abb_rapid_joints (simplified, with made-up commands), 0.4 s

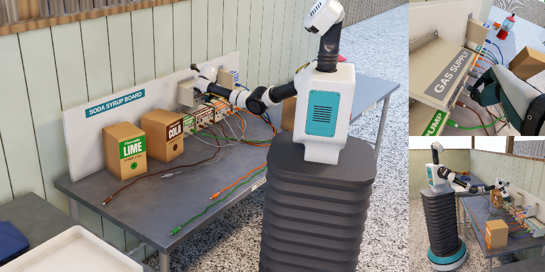R joints 46 27 48 -21 -83 102, 544 -609 206, 30 -13 -94, -40 -92 0, 3, tips 16 35 124, 16 60 125, 7 45 63, -10 43 56, -22 42 51. Torso joints 433. Base. Camera -4 1452 1053, 24 -87 -44, -96 -27 1
MoveAbsJ [46.3,26.9,47.7,-20.6,-83.4,102.0], v10, fine, tool0;
g_MoveTo 2.7;
Set_thumb [15.9,34.5,124.2];
Set_index [15.7,59.7,125.2];
Set_middle [6.7,44.9,62.7];
Set_ring [-10.1,43.2,55.6];
Set_little [-22.0,41.9,50.8];
Set_torso [432.5];
Set_base [0.0,0.0,0.0];

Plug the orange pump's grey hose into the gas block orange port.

MoveAbsJ [47.8,26.6,44.9,-21.3,-81.9,102.3], v30, fine, tool0;
g_MoveTo 0.0;
Set_thumb [17.3,47.0,120.6];
Set_index [18.0,46.9,121.3];
Set_middle [6.7,44.9,62.9];
Set_ring [-10.6,42.9,55.1];
Set_little [-21.5,41.9,50.7];
